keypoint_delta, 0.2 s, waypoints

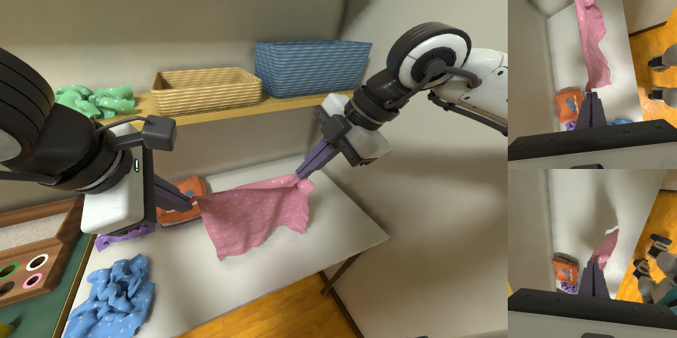R 118 265 303, -34 91 23, 33 34 -88, 2. L -138 268 210, 15 90 40, 32 34 -88, 2. Base. Head -12 40. Camera 1377, 0 64 77, 100 0 0

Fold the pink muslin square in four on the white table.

R501501489501502494499498502 L500500488499498502501502494 B500500500
